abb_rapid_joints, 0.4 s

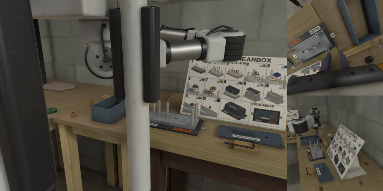R joints 58 92 -83 128 97 -94 86, 612 43 145, 0 0 -100, 26 97 0, 26. Torso joints 638. Base. Camera -257 -343 399, 86 41 -31, 42 -91 -1
MoveAbsJ [57.7,92.2,-82.6,128.1,96.6,-94.3,85.9], vmax, fine, tool0;
g_MoveTo 25.8;
Set_torso [638.1];
Set_base [0.0,0.0,0.0];

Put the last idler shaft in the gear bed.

MoveAbsJ [43.5,94.1,-83.8,119.2,97.0,-92.8,102.0], vmax, fine, tool0;
Set_torso [639.4];
Set_base [-0.1,0.0,0.0];
